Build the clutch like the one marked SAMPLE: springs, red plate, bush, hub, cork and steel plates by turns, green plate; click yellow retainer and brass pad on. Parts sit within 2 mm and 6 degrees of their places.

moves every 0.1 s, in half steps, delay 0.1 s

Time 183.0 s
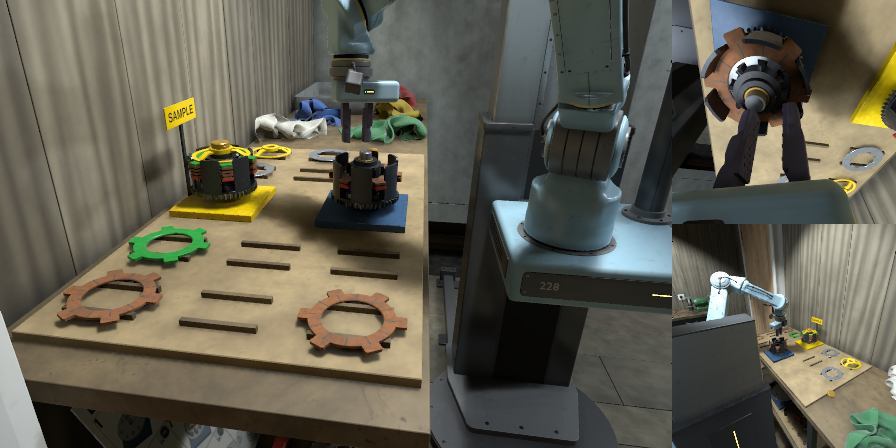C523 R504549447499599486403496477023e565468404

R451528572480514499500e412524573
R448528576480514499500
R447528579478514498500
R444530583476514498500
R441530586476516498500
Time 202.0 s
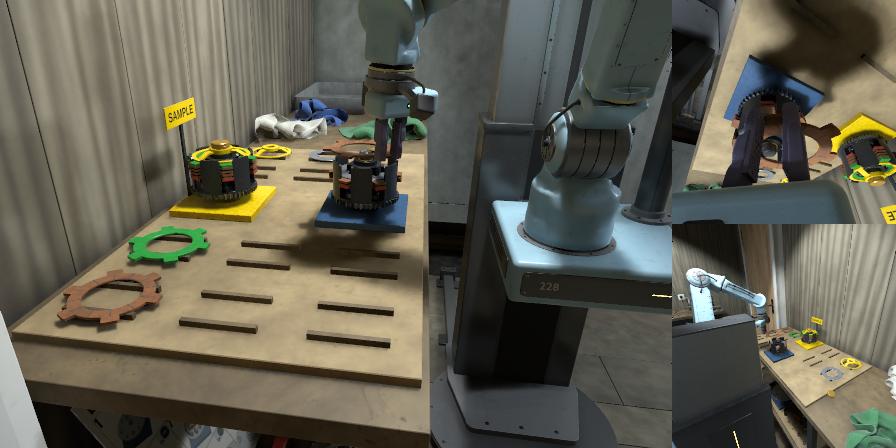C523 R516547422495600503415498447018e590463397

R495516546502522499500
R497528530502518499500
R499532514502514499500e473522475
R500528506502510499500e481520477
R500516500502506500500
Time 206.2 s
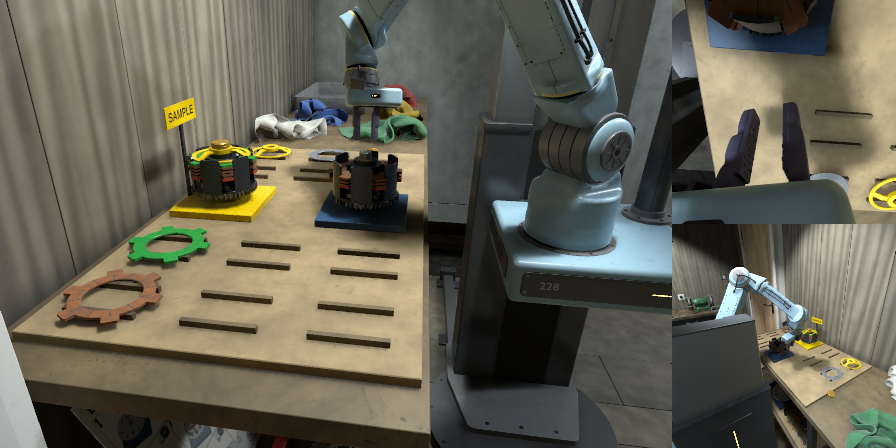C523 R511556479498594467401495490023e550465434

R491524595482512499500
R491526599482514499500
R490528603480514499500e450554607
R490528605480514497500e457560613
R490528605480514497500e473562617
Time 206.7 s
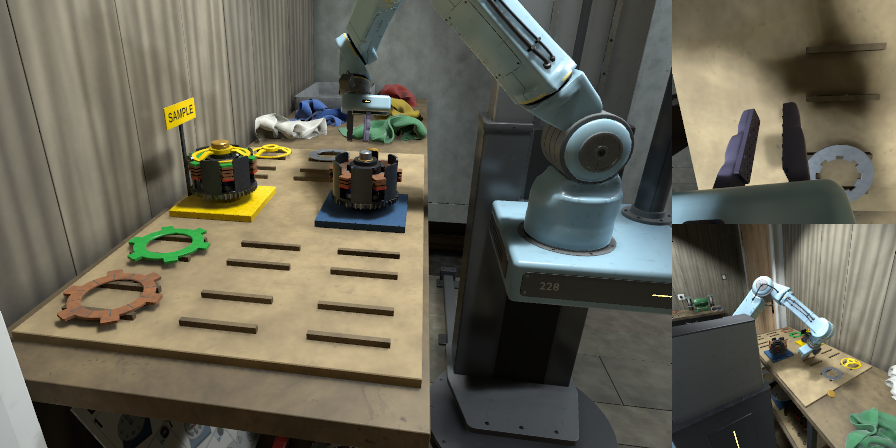C523 R508563506495587451400496503023e535476461

R490526603480514499500e484564620
R491526601480514499500
R490524597480512499500
R493520575484510500500
R495514550490508499500
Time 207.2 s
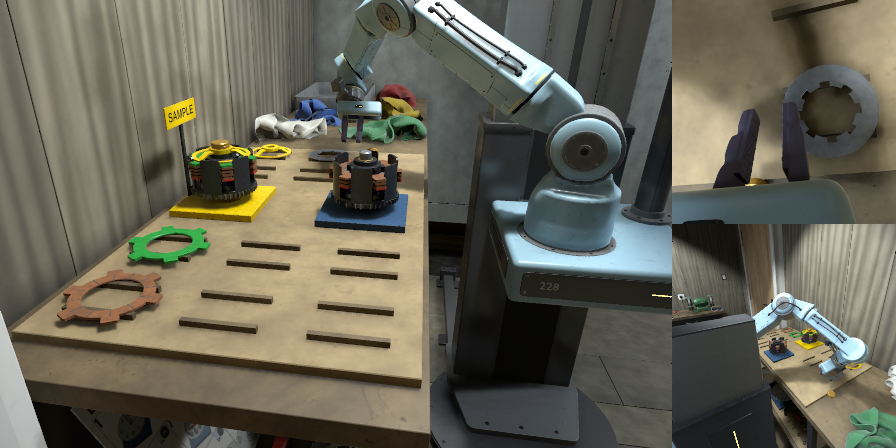C523 R505570533490576436401500515023e532494492

R496506524
hold
hold
hold
R495516488
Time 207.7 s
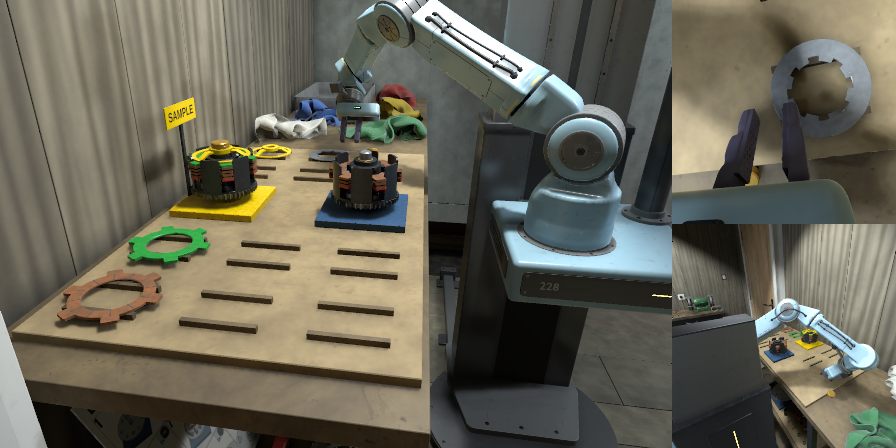C523 R505571537489574434402501518023e533499500

R491530477500498500500
R490534473
R495526478
R499516487
hold
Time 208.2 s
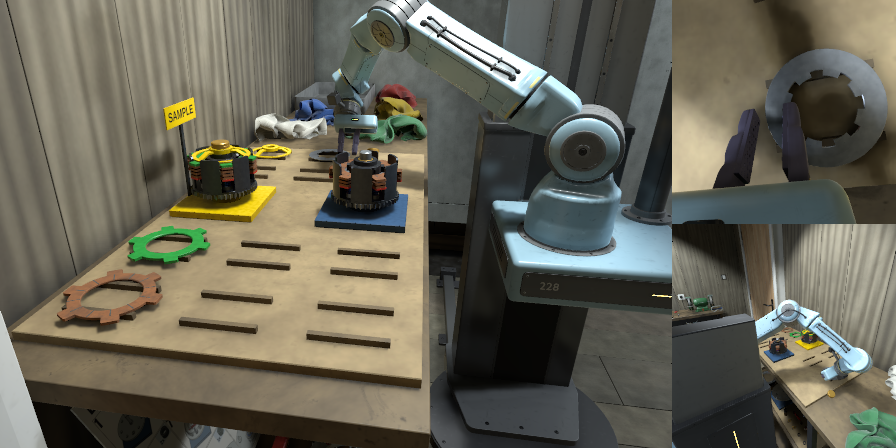C523 R503578532489574434401501517023e530501497

hold
R500500500500500500486
hold
hold
hold
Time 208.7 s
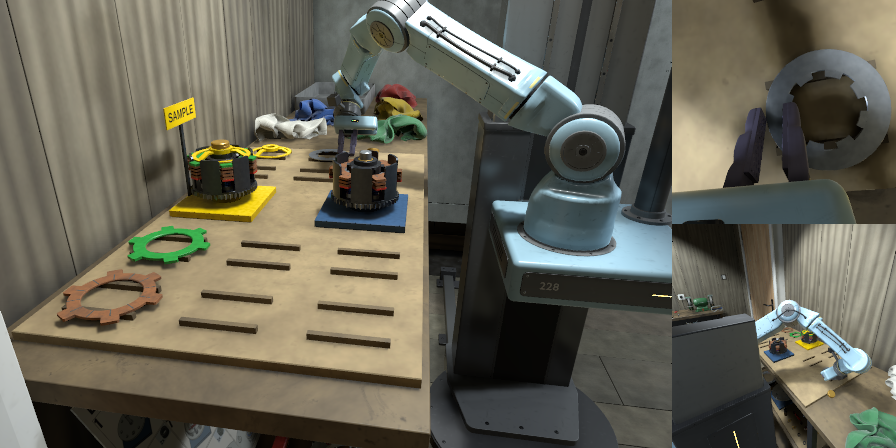C523 R503578532489574434401500517017e529501497

hold
hold
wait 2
R500492500
R500484500
R500480500
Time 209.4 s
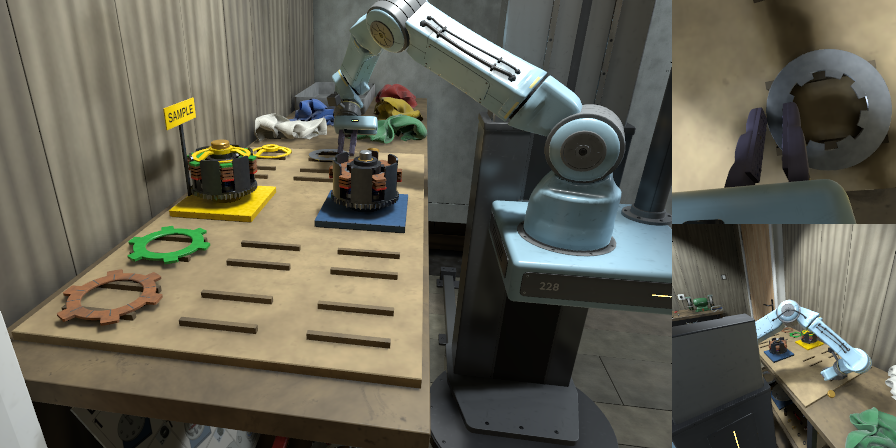C523 R503577532489574434401501517016e530501497

R500484500
R500490500
hold
hold
hold
R504494483
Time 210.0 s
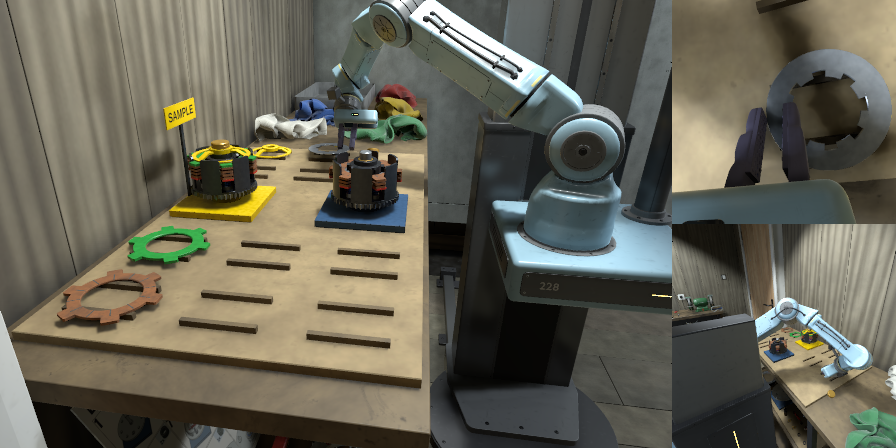C523 R503574532489574434401501517016e531499496

R507488463
R511478439
R513474423e499452432
R517468409e504446420
R519466402
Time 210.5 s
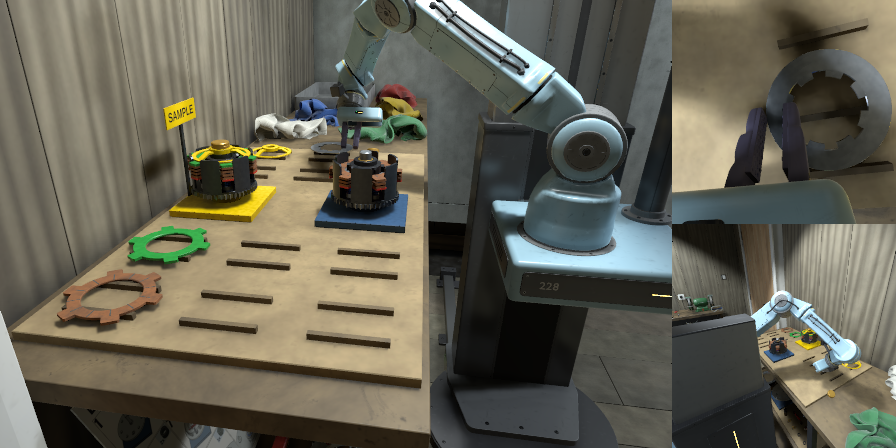C523 R505571522489574434401500517016e531491486

R522464398500498502500
R520462396
R518464397
R518464397
R520464398
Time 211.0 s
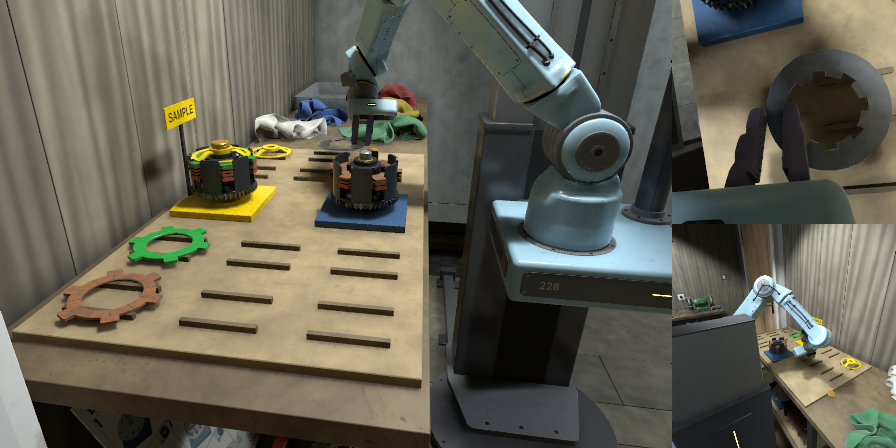C523 R511561492488574434401499516016e537475463

R520462396e555454421
R520464398
R519466400
R519466402
R517468407
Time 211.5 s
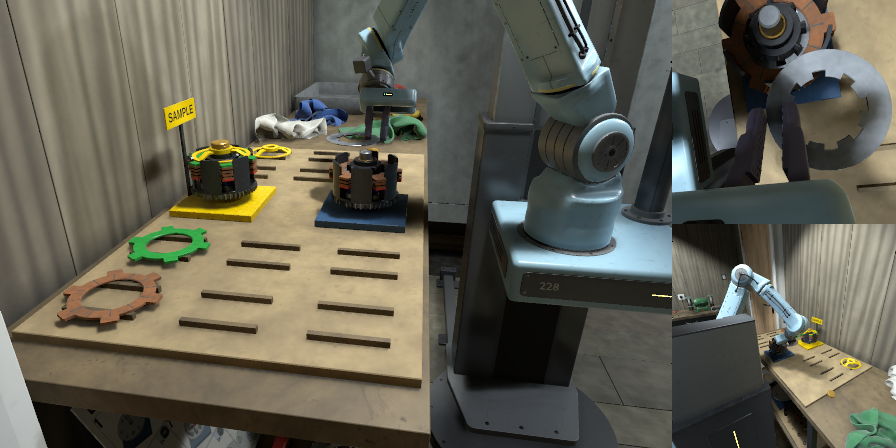C523 R516551464489574434401499516016e553462443

R515480425498500500500
R511494441
R506512460
R504526474
R501532486
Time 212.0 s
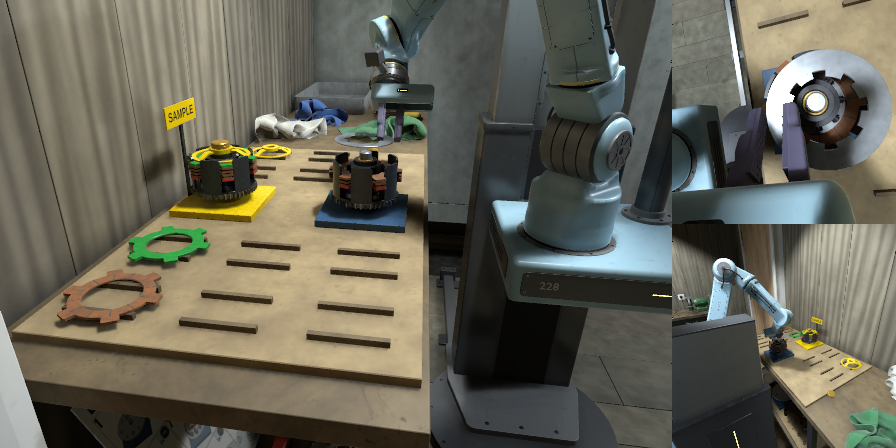C523 R520548446489574434401500516016e567456435

R501528494
hold
R500504502
hold
hold
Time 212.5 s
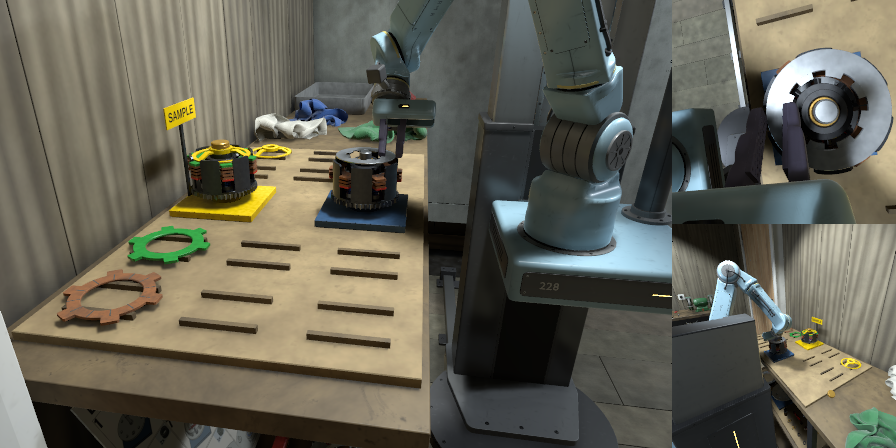C523 R520553444489574433401500516016e563458433

R500502500
R500504500
R501510502
R501516502
R500512500
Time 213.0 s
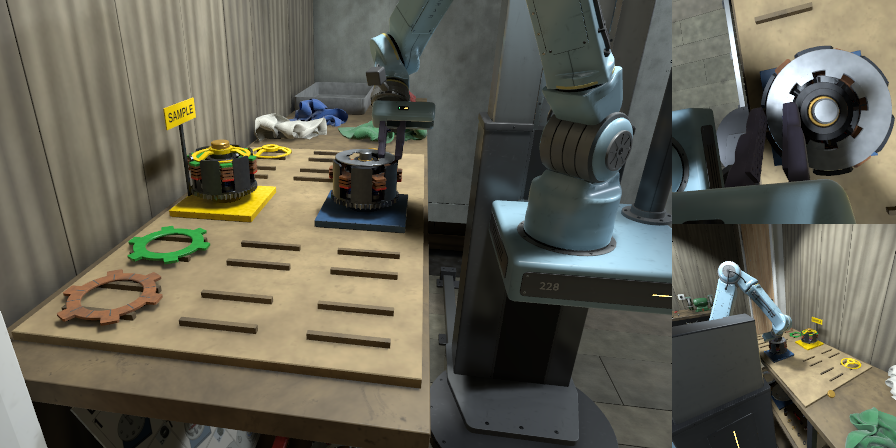C523 R520554444489574433401500516016e561459433

hold
hold
hold
R500500500500500502510
R500500500500500502504
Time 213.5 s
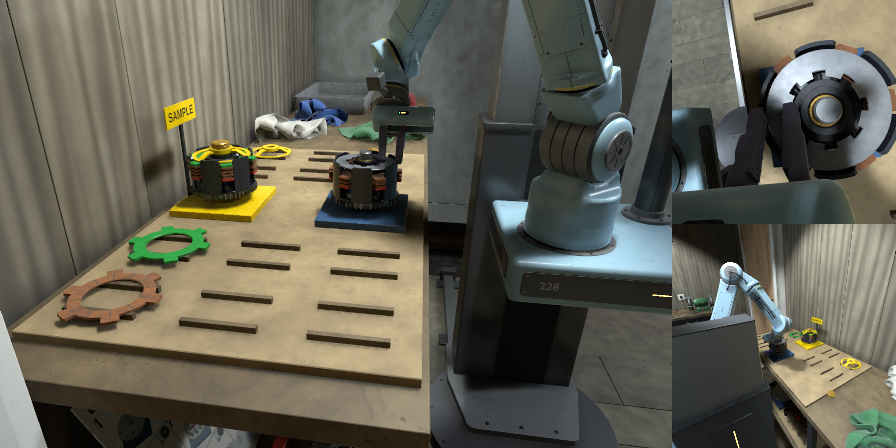C523 R520556444489574433401500516016e560460432

hold
hold
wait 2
R500486500
R498474500502498500500
R495464497503486505500
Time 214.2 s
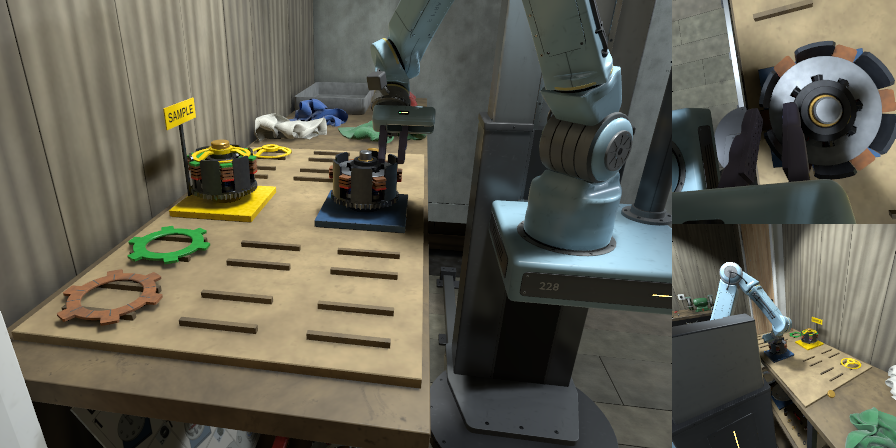C523 R520555444488574433401499516020e561459433

R486466488504474509500
R476476480505468512500
R466490473507466514508
R460502469507466514500
R461506467507466514500
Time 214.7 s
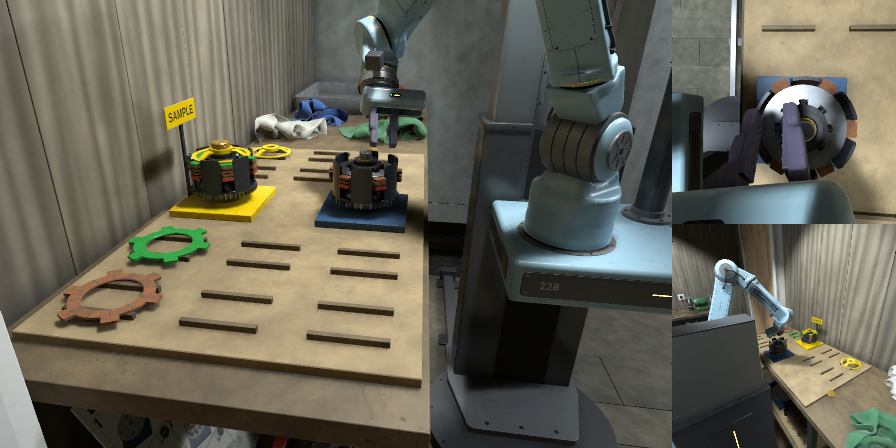C523 R515548440497576435401490494022e565457433

R461508467507466514500
R458508469507466514500
R458508469507466514500
R460508469507466514500
R459508467507466514500
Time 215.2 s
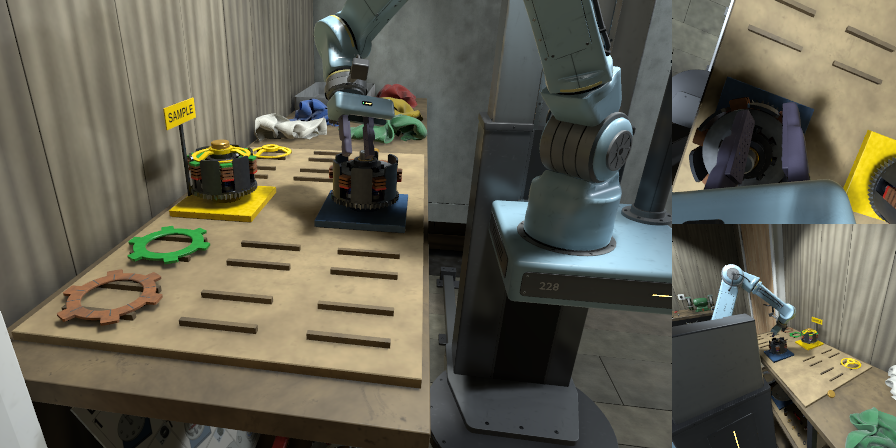C523 R504550431507580441410479461028e558462428

R458508469507466514500e475522477
R458506469507466514500e475522477
R460508469507466514500
R460508469507466514500
R458508469505466514500
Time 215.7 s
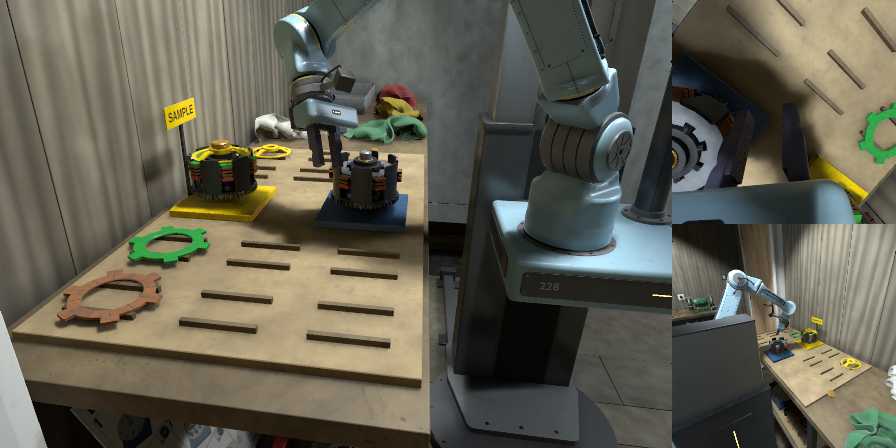C523 R493552423514585450431472433028e551467423

R458508469507466514500
R458508471506466516500
R458508469506464516500
R458508471507466514500
R458508469507466514500
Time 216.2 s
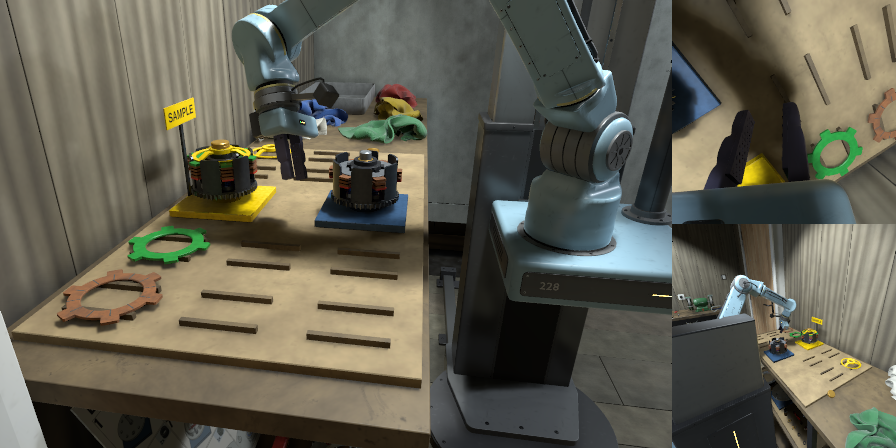C523 R483554415517589459457469415028e545473419

R458508469507466514500
R456506468507466514500
R456508468507466514500
R456508470507466514500
R456508470507466514500
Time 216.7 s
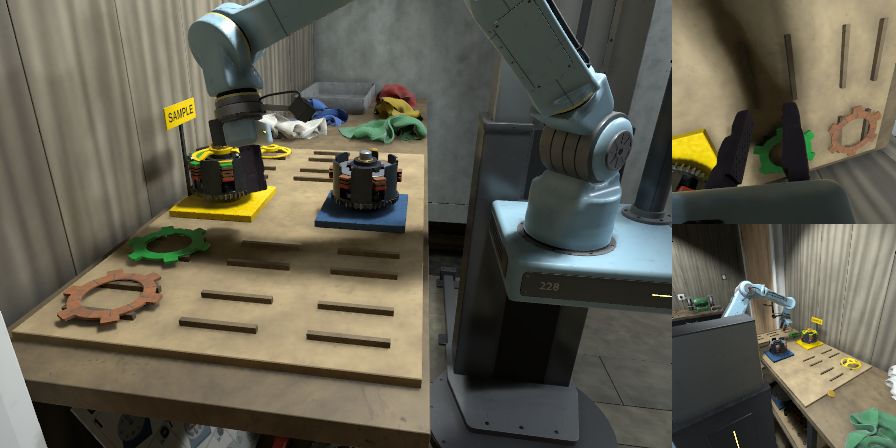C523 R470556406517594472494472404028e538481415

R458506469507466514500
R458508469505466514500
R456508470505466514500
R454508470506466516500
R456506468506466516500
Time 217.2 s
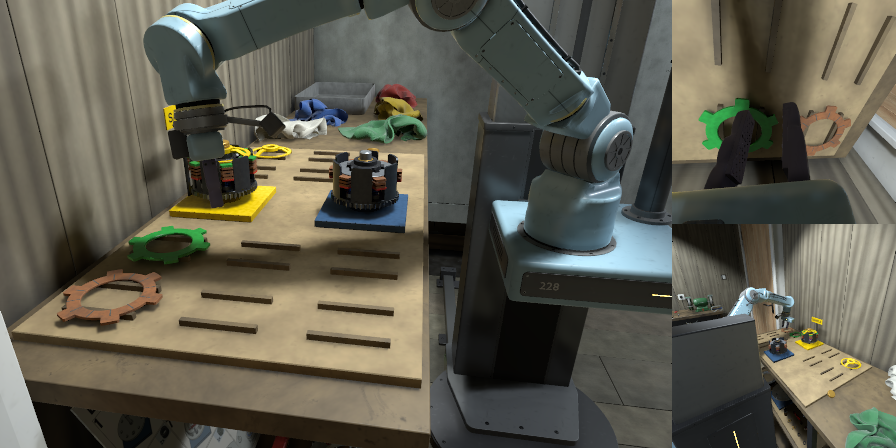C523 R458558398512598482529479407028e531490412

R457508466507466514500
R456512470507466514500
R458518471507466514500
R465528475507466514500
R472538481507466514500
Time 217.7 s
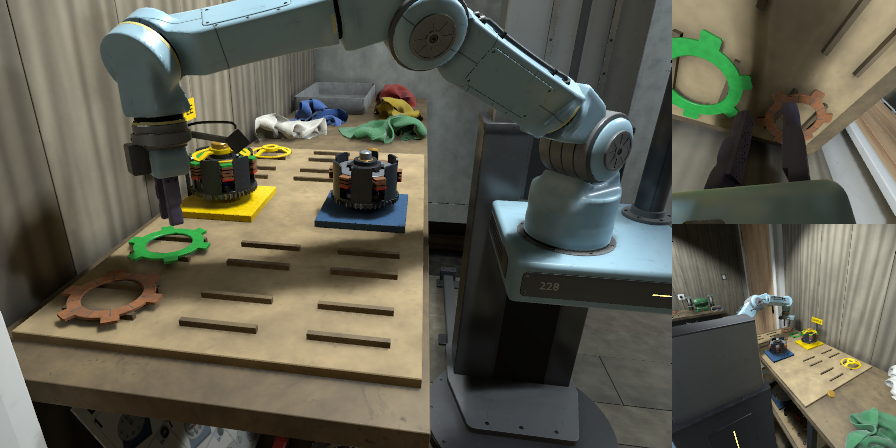C523 R446561389503600491560491420028e524502410

R482538489505472512500
R491534496504480509500
R498520500501488504500
R500506500500496502500
hold
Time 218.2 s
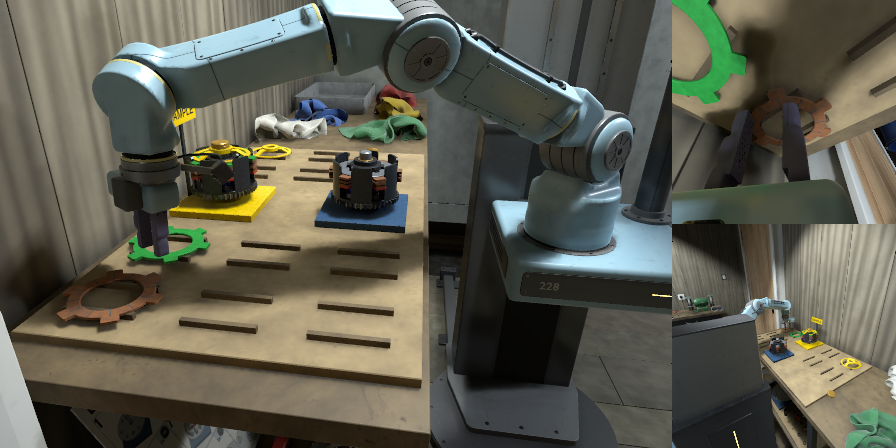C523 R442570387496600495577500436028e523507408

hold
R504520499
R506540500e503508486
R505544497500498500500
R500534498
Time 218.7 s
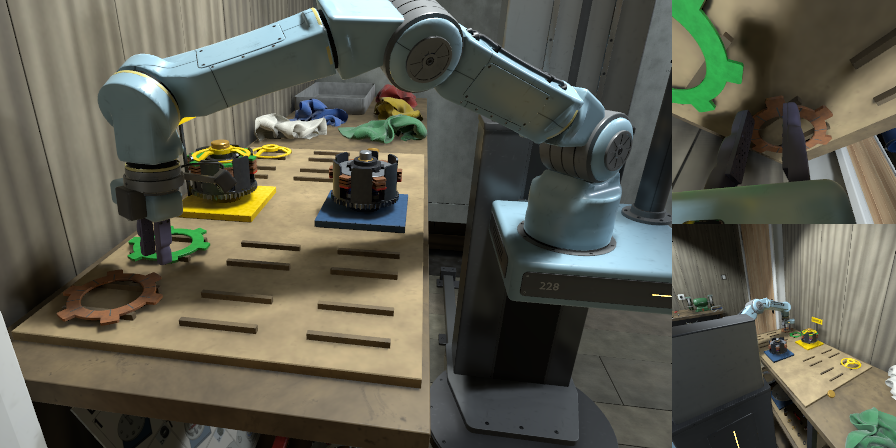C523 R443574387496600495577500436028e523507406

R498520501
hold
hold
R500500500500500500472
hold
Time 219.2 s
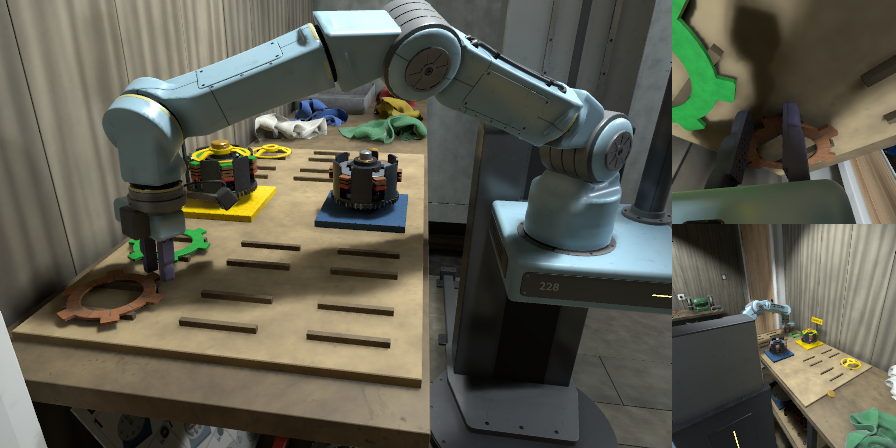C523 R443579386496600495577500436028e523509406

hold
hold
hold
hold
hold
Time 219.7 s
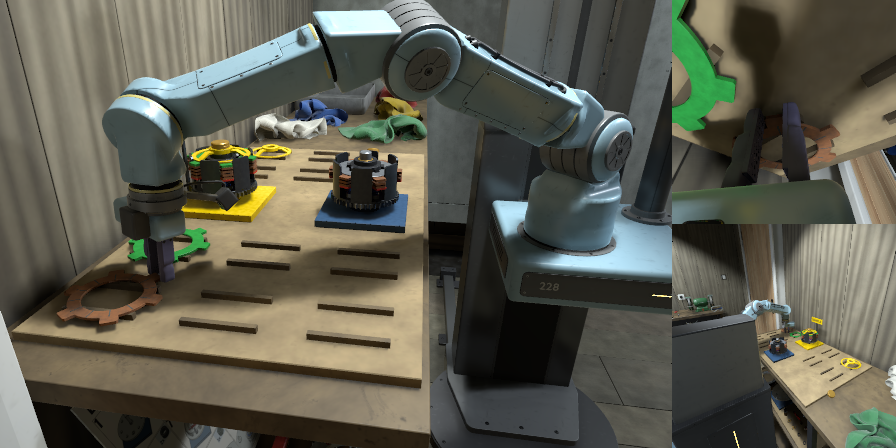C523 R443579386496600495577500436018e523509406

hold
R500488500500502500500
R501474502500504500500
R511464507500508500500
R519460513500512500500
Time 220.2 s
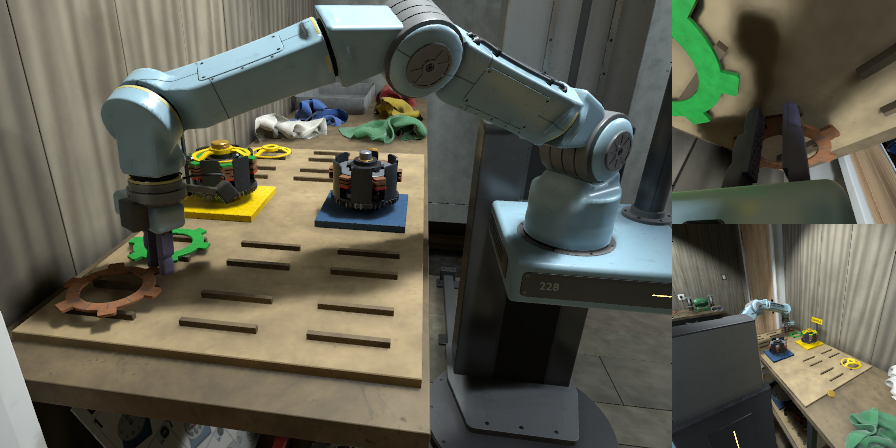C523 R443575387496600495576500435018e523508406

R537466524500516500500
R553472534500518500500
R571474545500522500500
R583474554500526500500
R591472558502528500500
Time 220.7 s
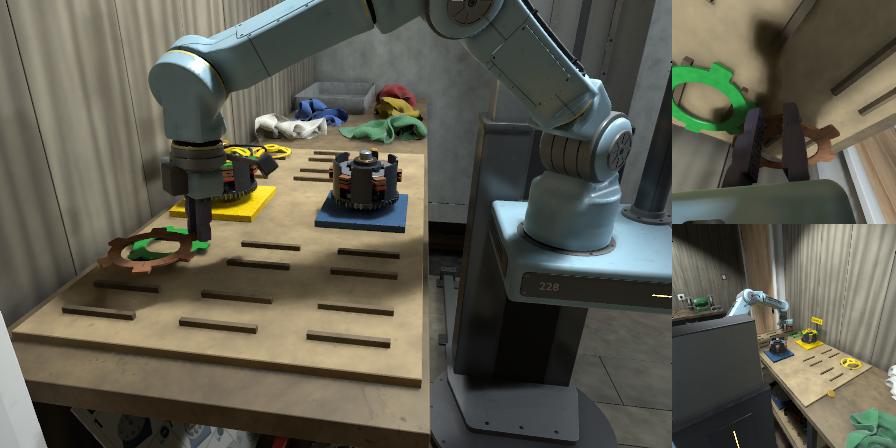C523 R457567396494600496563500422018e534491406

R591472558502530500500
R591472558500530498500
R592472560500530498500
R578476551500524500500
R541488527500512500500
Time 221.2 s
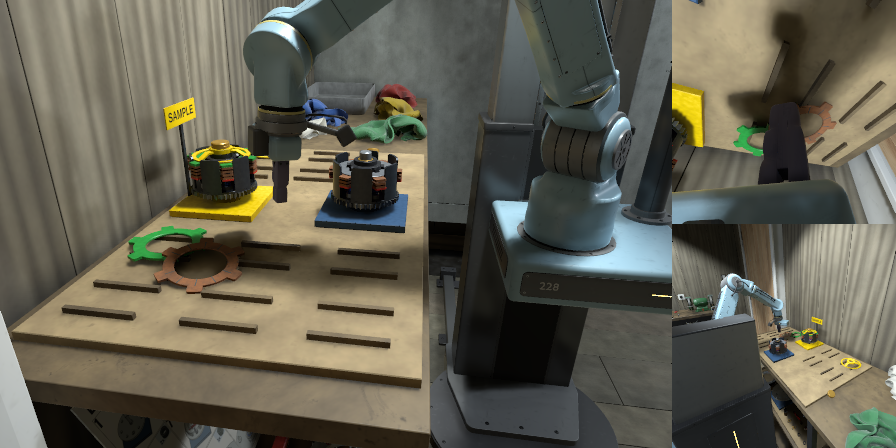C523 R481560411493600497540500408000e554470411

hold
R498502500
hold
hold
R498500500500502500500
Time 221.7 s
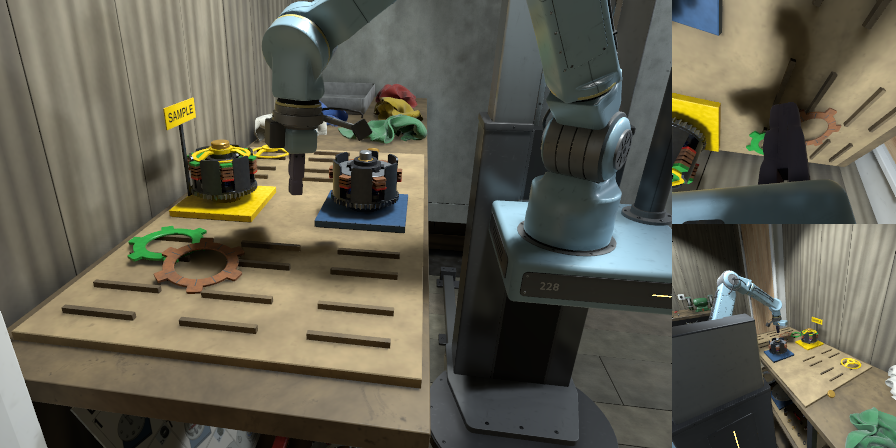C523 R484559413493600498537500407000e558467413

R491504494500514500500
R482508489502528500500
R477510486501534502500
R477508486501536502537
R477510486502536500500
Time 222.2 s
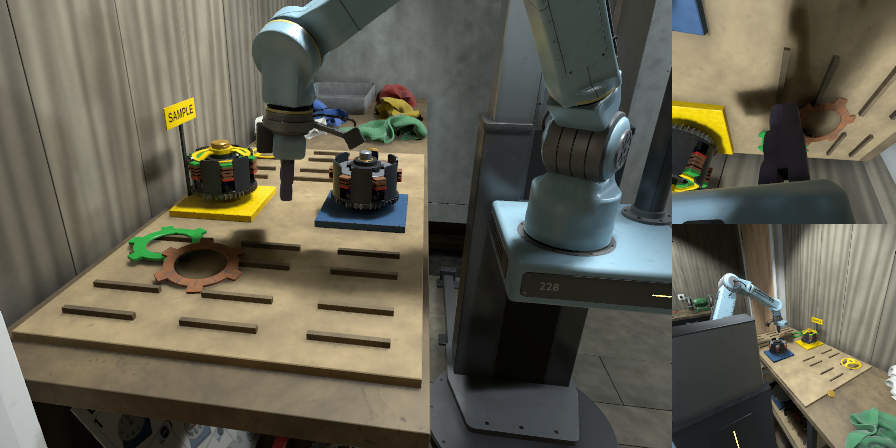C523 R480560411492600500517501401000e557470409

R477510486502536500500
R476510488501536502500
R477510486501534502500
R477510484501536502500
R477510486502536500500
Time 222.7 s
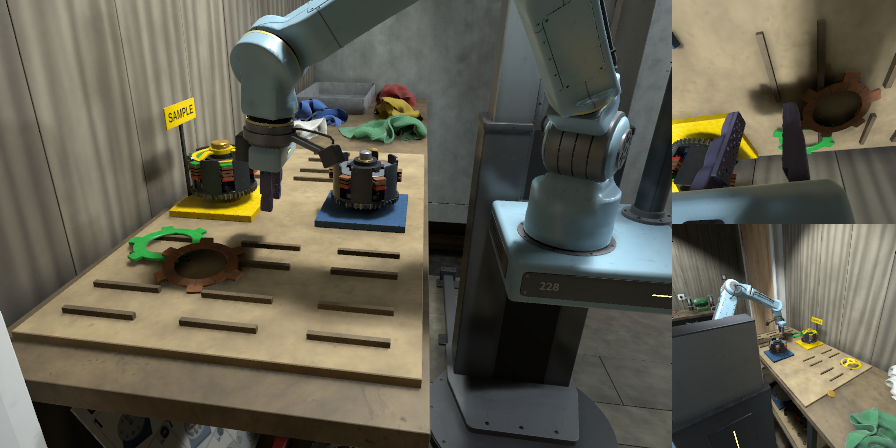C523 R474563407491600504483503401037e553477400

R476510488502534500500
R477510486501534502500
R479510486501536502500
R479510486501536502500
R476510488501536502500
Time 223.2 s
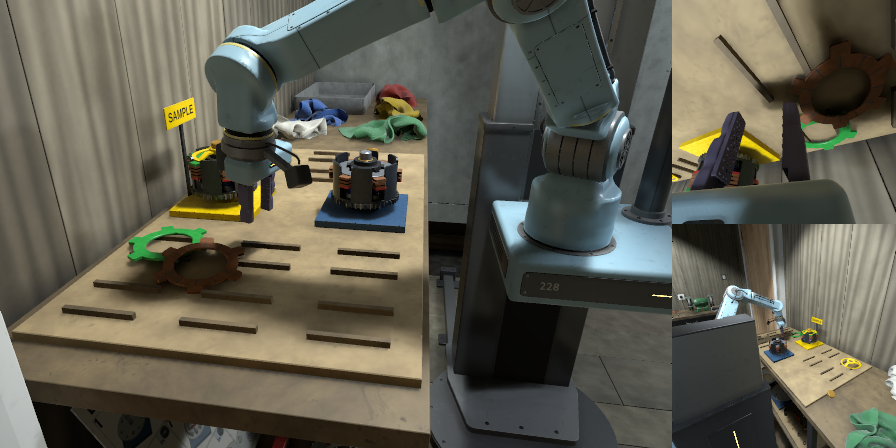C523 R468566404492599509452504413037e549486393

R477508486502534500500
R477510486502534500500
R477510486501536502500
R479510486500534502500
R482508489500530500500e483536487
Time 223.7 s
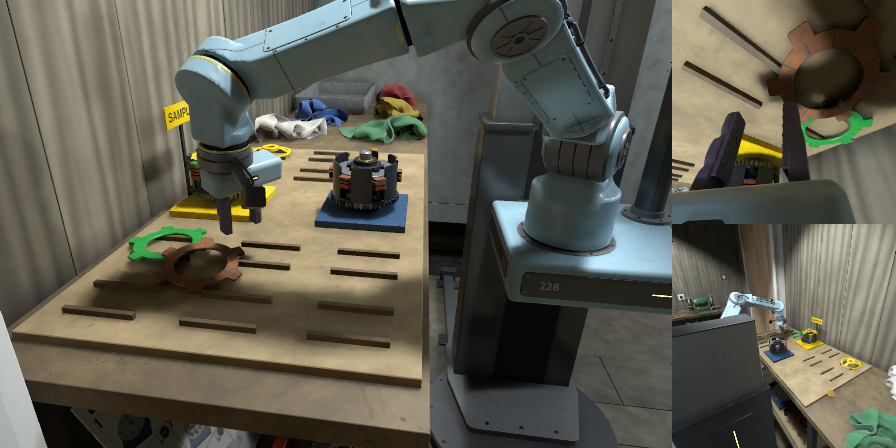C523 R462568400494599513426504433037e544496388

R489506495500518500500
hold
hold
R498520501500500500500
R495538503
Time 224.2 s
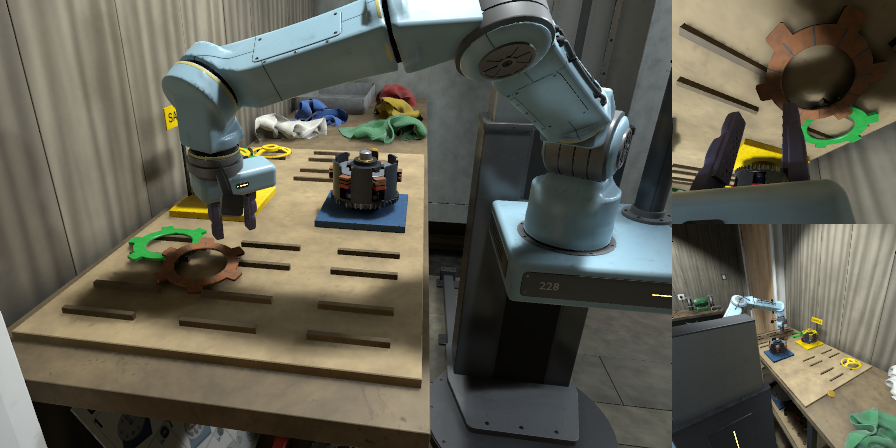C523 R460570399495599513419504442037e542501386

R495544505
R497536505500500502500
R499522504
hold
R502498500
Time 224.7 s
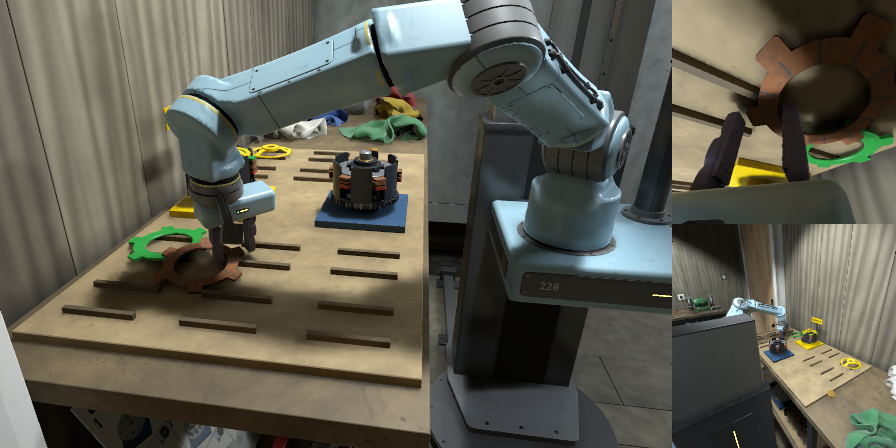C523 R459579400495599513418504442037e539505385

R500498500500500500463
R500500500
hold
hold
hold
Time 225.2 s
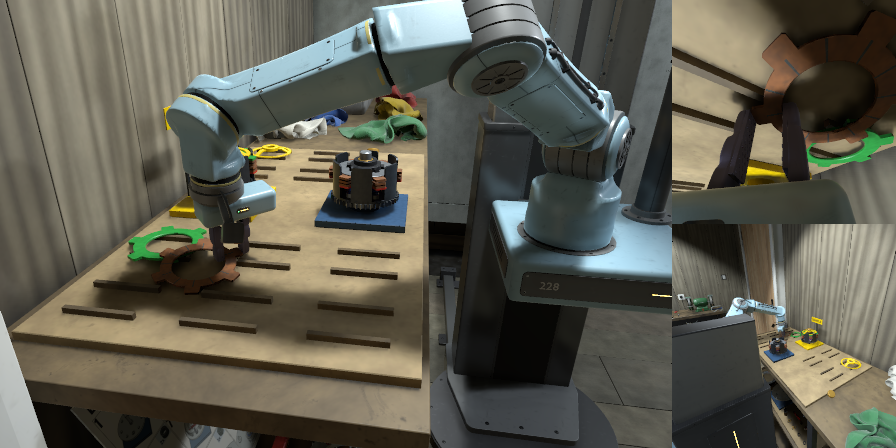C523 R459578400495599513418504442026e540505385

hold
R500500500
hold
hold
R500500500500500500511
hold
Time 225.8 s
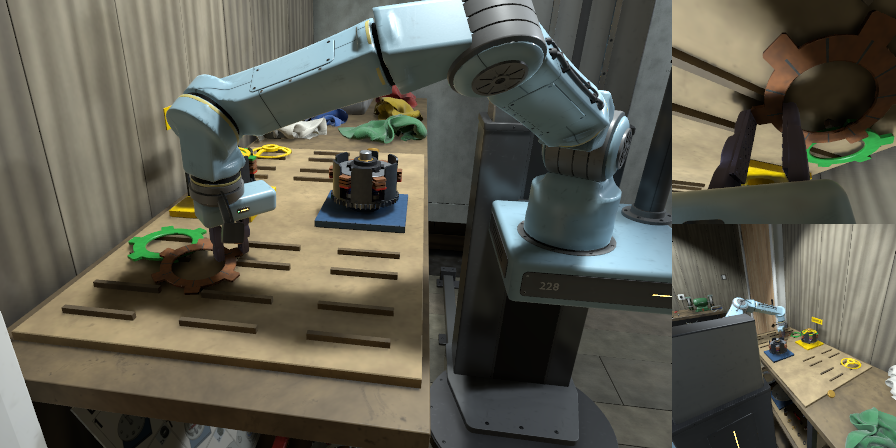C523 R459578400495599513418504442026e540505385

hold
hold
R500490498
R501472496
R501460494
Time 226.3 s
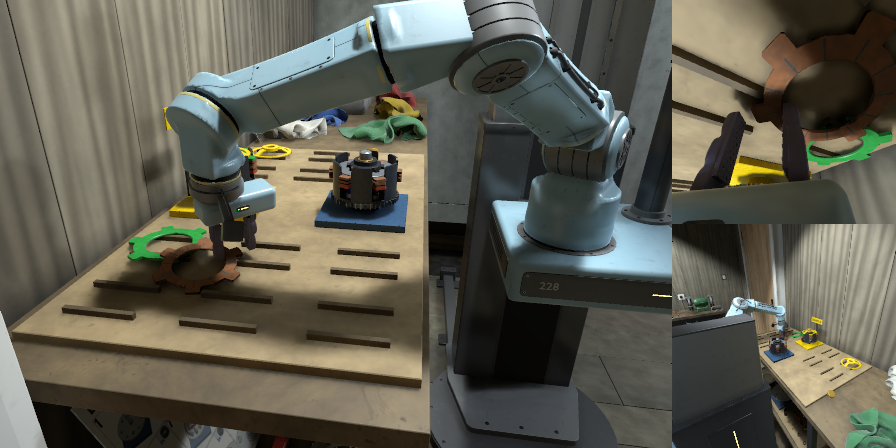C523 R459577400495599513418504442037e540504385

R503462495
R503474497
hold
hold
hold
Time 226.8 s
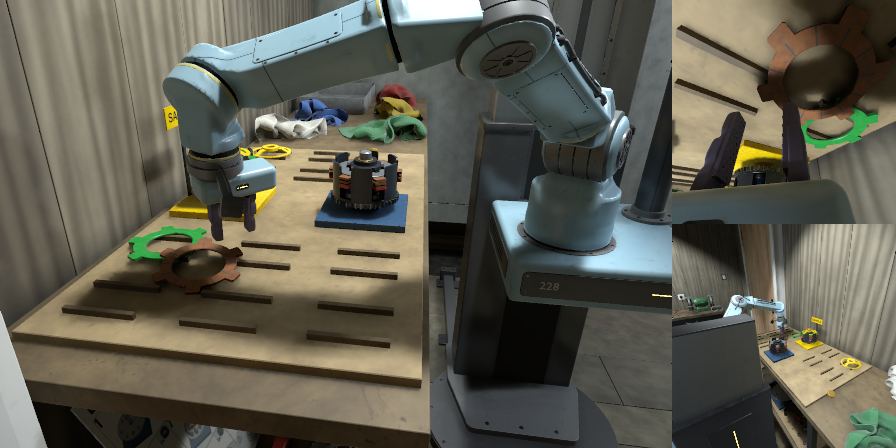C523 R460570399495599513418503442037e542501386

R500500502
hold
hold
hold
R496518501
R491536502
